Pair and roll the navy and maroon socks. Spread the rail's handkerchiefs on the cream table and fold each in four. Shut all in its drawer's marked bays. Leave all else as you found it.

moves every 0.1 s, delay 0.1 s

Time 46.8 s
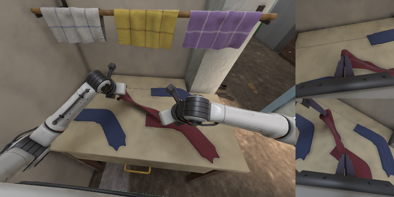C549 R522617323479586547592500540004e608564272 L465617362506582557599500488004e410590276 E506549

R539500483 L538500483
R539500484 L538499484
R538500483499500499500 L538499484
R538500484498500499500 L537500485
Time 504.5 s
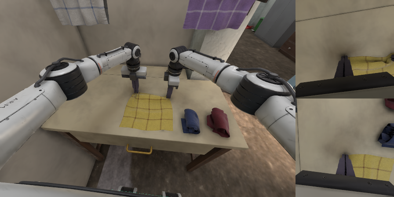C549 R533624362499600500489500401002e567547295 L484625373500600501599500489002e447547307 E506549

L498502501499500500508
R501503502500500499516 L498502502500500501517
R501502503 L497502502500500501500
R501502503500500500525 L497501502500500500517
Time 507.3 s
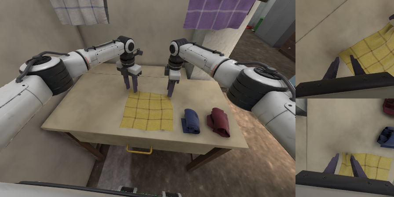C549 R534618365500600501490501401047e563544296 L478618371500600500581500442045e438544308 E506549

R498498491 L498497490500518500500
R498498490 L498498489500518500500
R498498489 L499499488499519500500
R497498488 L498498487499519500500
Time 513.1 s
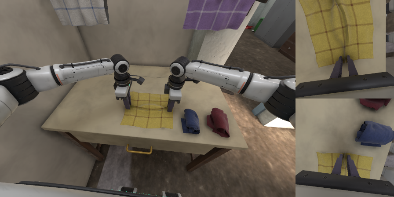C549 R532625341500600500489500401018e587548291 L475625346500600500488500401019e413548303 E506549

hold
R500504500500500499492 L499504500500500500490
L499504500500500500490
R500504500500500500490 L499504500500500500490
hold
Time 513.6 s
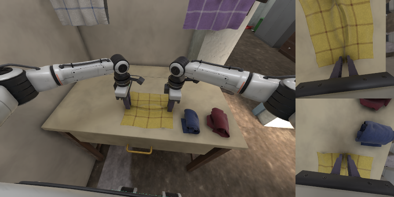C549 R532625341500600500488501401021e587548291 L475625345500600500488500401019e413548303 E506549

R501504500 L499504501500499500503
hold
R501504500499500500495 L499504500500500500495
R501504500499500500495
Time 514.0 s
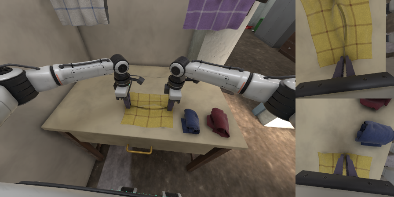C549 R532625341500600501488501401011e587548291 L475625346500600501489501401008e413548303 E506549

R501504500500500500495 L499504500500500500494
L499504500499500500495
hold
hold
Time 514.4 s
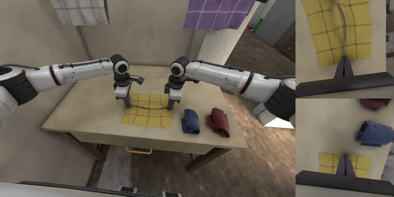C549 R532625341500600501488501401003e587548291 L475625346501600500489500401002e413548303 E506549

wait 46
R501498498 L499497500
R501491498500500499500 L499491500501500500500
R501484499501500499495 L500484501502499500500
R500480499 L500480501e498488501
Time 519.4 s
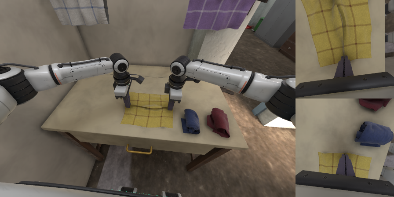C549 R532623340500600500489500401002e588547290 L474623345501600501489501401002e412547302 E506549

R501478499501500500500 L499479501501500500500e499486502
R501477500502499500500 L499477501502500500500
R500475500502499500500e504485500 L499475501503500500500
R500473501503500499500e503484500 L499473502503500500500
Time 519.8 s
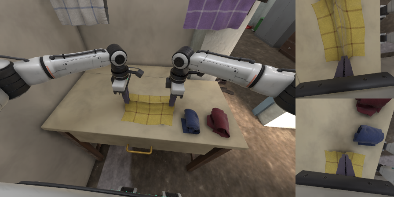C549 R533614340501600503489503401002e590542290 L474614346500600503489503401002e411542302 E506549

R501472503504501499500e503484500 L500472504504500500500
R501471505505500499500 L501471506505500500500
R501472506505500499500 L500472507505500500500
R501473507505500500500 L500473508505500500500
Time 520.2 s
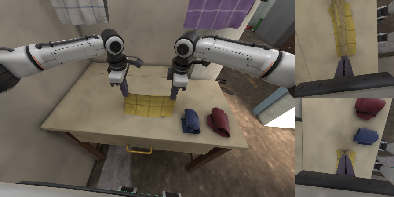C549 R533601341502600509489509401002e591535290 L474601347501600510489510401002e409536302 E506549

R501479507505500500500 L501479509505500500500
R501484509506500499500 L501483511505500499500
R502488513507500499500 L501487514507500499500
R502490518509500499500 L501491518509500499500
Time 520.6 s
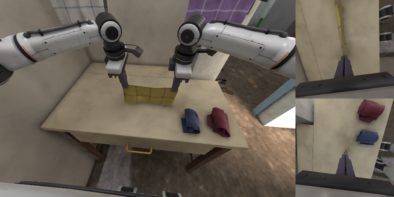C549 R533591345503599517489517402002e592530289 L475591351502598517489517402002e409532302 E506549

R502494519509500499500 L502495519509500499500e500495500
R502497518507500499500 L502496517507500500500
R501498511504500499500 L501498510504500500500
L500500504
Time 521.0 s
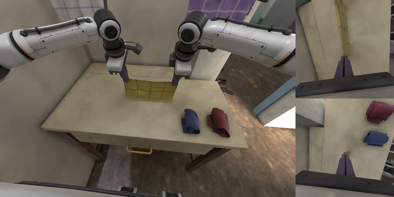C549 R534588352504596529490529405002e592529289 L475588359503596529489529405002e409531302 E506549

R500500500
hold
hold
hold
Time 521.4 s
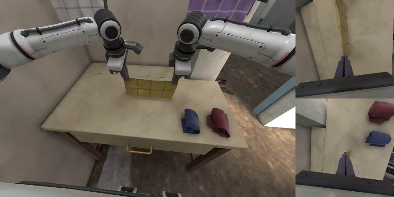C549 R534588353504595530490530405002e592529289 L476588360503595530489531405002e409531302 E506549

hold
L500501499
hold
hold
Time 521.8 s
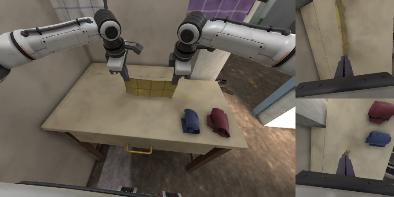C549 R534588353504595530490530405002e592529289 L476588360503595530489531405002e409531302 E506549

hold
hold
hold
hold
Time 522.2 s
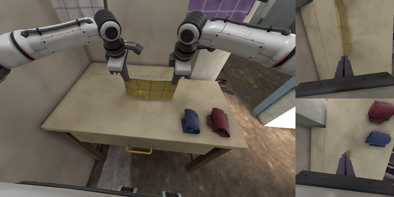C549 R534588353504595530490530405002e592529289 L476588360503595530489531405002e409531302 E506549

hold
hold
hold
hold
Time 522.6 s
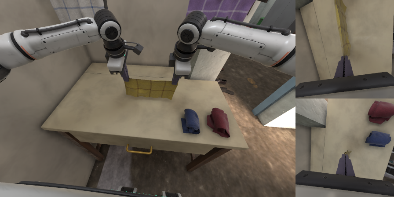C549 R534588353504595530490530405002e592529289 L476588360503595530489530405002e409531302 E506549

hold
hold
hold
hold
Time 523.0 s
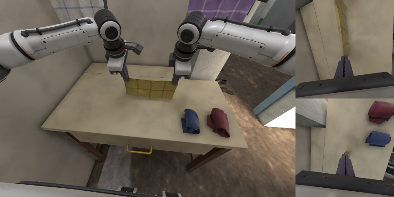C549 R534588353504595530490530405002e592529289 L476588360503595530489531405002e409531302 E506549

hold
hold
hold
hold
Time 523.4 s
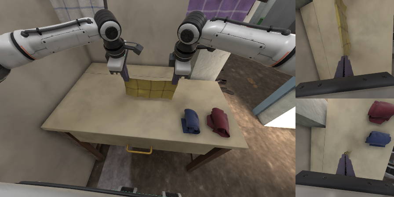C549 R534588353504595530490530405002e592529289 L476588360503595530489531405002e409531302 E506549

hold
hold
hold
hold
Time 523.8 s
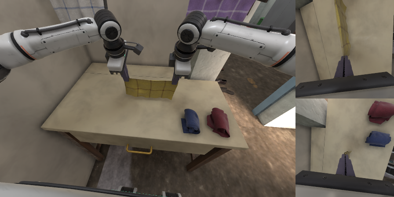C549 R534588353504595530490530405002e592529289 L476588360503595530489531405002e409531302 E506549

R500504498501500500500 L499504498501500500500
R500508495502500501500 L499507496502500500500
R500510494502500501500 L499509494502500499500
R500510493502500500500 L499510493502500499500
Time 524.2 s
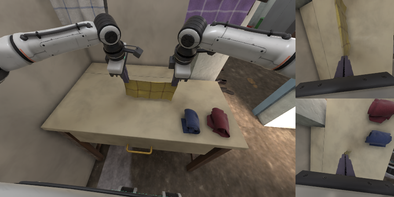C549 R534590352503595532489532406002e593530289 L475590359503595532489532406002e408532301 E506549

R499510491503500500500 L498511492502500500500
R499510490503500500500 L499510490503500500500
R500510488503500500500 L499510488503500500500
R499510486503500499500 L498510486503500500500
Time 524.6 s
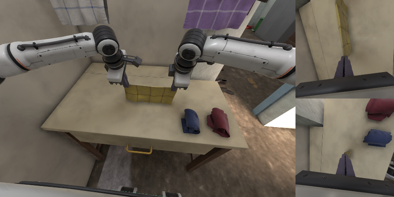C549 R533595348503593536489536407002e596533287 L475595354504593536490536407002e404534300 E506549

R499510485504500499500 L498510485504500499500
R498510485504500500500e506502497 L498510485504500499500
R498511485504500500500 L498511485504500500500
R499513486503500499500 L498512486504500500500
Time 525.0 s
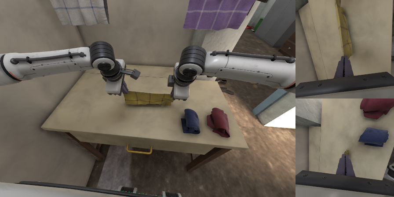C549 R533599341504591542490542410002e600535286 L474599348505591541490542410002e400537297 E506549

R499514486503500499500 L498514486503500500500
R499514486504500499500 L498515486503500500500
R499515486504500500500 L499515487503500500500
R499515486503500500500 L498515487504500500500
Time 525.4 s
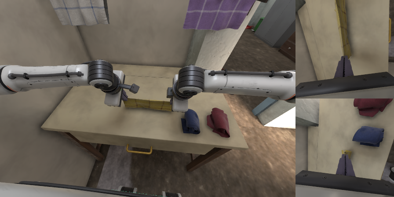C549 R532606335505588547490547412002e601538285 L473606342505588546490547412002e397540295 E506549

R499515487503500499500 L498515487504500500500
R499515487504500499500 L498515486503500499500
R498514487504500500500 L498514487503500499500
R499513487503500500500 L499513487504500500500
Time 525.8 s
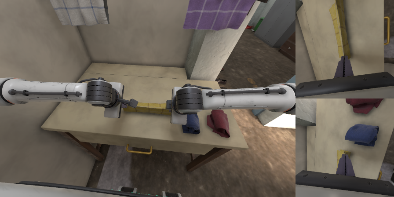C549 R531612329505585552491552415002e601542284 L473612336506586551491552415002e395545293 E506549

R499513487504500499500 L499513487504500500500
R499513488504501499500 L499512488504500500500
R498511489504500500500 L498512489504500500500e499507498
R499510489504500499500e497507501 L499511489504500500500
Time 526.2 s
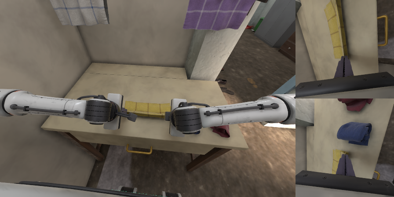C549 R531618324506582557490557418002e601547284 L472618330506582557491557418002e394549291 E506549

R499509489504500499500e495508501 L499508490504500500500
R499507490504500499500e495508501 L498507490504500500500
R499505491504500500500e496508500 L498506491504500499500
R500503492504500500500e496506500 L499503492504500499500
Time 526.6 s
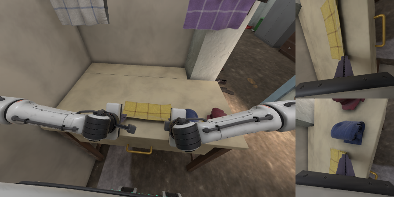C549 R530621319506578562491562422002e599551284 L472621326507578562491562422002e394553290 E506549

R500502495 L499502495
hold
hold
R500500500
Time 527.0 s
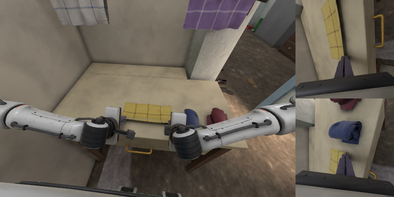C549 R530622317506577564491564424002e598552284 L471622324508576564491564424002e393555289 E506549

R500500500501501500510 L500499500500500500506
R500499499501501499506 L500499499
R501498498500500499515 L500498498500500500515
R500498498 L500498498
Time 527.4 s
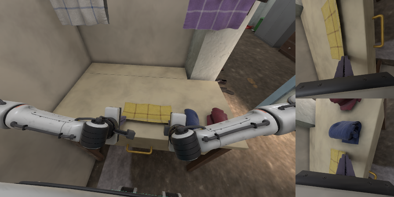C549 R530622317507576564491565424002e597553284 L471622324508577564491564424002e393555289 E506549

R500498498500500500520 L500498498500499500522
R500498498 L500498498
hold
hold
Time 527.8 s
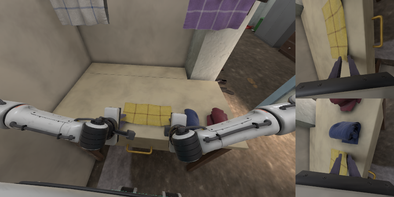C549 R530621316507576564491565424024e598553284 L471621323507577564492564424024e393555289 E506549

hold
R500500499
R500499499 L500499499
R499496497498500500500 L500496497499501501500
R499492495497500500503 L499492496497501501503
R499490494497500500500 L499490495496500500500
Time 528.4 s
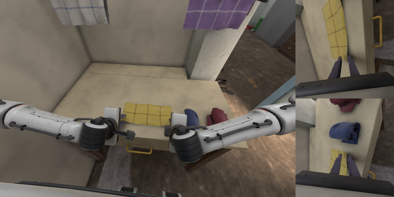C549 R530620316507577563491564423024e598552284 L471620322507577563491564424024e393554290 E506549

R499490494496500500506 L500490495496500500505
R499490495495501500500 L500490495496500501500
R500490497495500500503 L500490496495499501503
R499492500494496501500 L501492497494497500500
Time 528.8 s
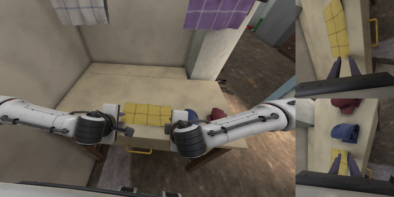C549 R530616313507581559491559420030e598549285 L471616320507581559490559420029e393551290 E506549

R498494503493492501503 L501494498493493499500
R497495510491489500500 L503495498492490498500
R496496517491487500503 L505496498492488497506
R496496525491486500500 L507496498492487497500
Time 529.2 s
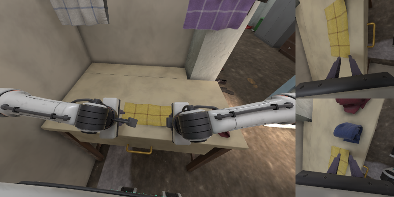C549 R529613315501587550500550413035e602544283 L472613319503586550499550414032e395549293 E506549

R495496529490485501503 L508496498491487497503
R493496531490485501500 L509496499491486496500
R492497531490484501504 L511497499491486496503
R491497527490484501500 L511499498490486497500
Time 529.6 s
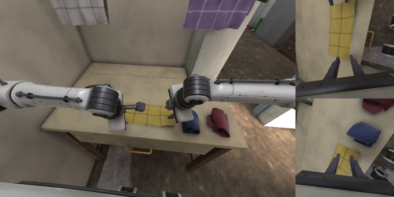C549 R527611327491593535519536409041e604539283 L475611318498592538520538410041e401549297 E506549

R491499521491484500500 L512499497490486497500e514500508
R489500515493482499500 L511500498493484496500e512501506
R489500511495481497503 L511500500497482496503e510504505
R490501509497481497500 L511501500498482496500e511506504
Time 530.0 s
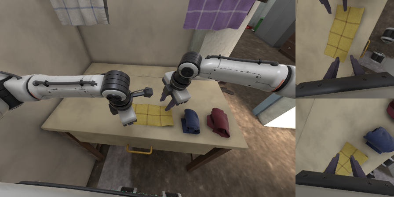C549 R522610337484597518542523412045e597538287 L480610317496597525542524413044e408550300 E506549

R490501508498481497500 L511501501498482496500e511505504
R489501508497482497500 L511501500498482496500
R488501507497482497503 L512502500498482496503
R488502507498482497500 L512502501498483496500
